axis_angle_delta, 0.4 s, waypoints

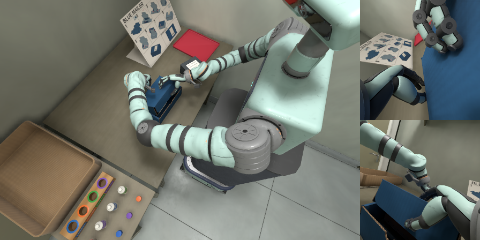R 434 2 873, 26 61 -75, 89 15 43, 53, tips 15 8 105, 17 71 106, 4 76 105. L 557 -6 812, 1 -3 -100, -32 95 -3, 18, tips 12 -24 105, 18 -54 105, 3 -54 105. Base. Camera 173 421 1574, 16 -39 -91, -88 -47 5

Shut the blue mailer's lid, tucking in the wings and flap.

right position: -0.3 -0.1 -1.1; rotation: 0.22 -0.96 0.16 4.6; gripper: 3.5; thumb: -0.2 0.6 -0.1; index: 0.0 -0.3 0.0; middle: 0.0 -0.2 0.0
left position: 0.0 0.0 0.0; gripper: 1.8; thumb: 0.1 0.0 -0.1; index: 0.0 0.1 0.0; middle: 0.0 0.0 0.0
base: 0.0 0.0 0.0
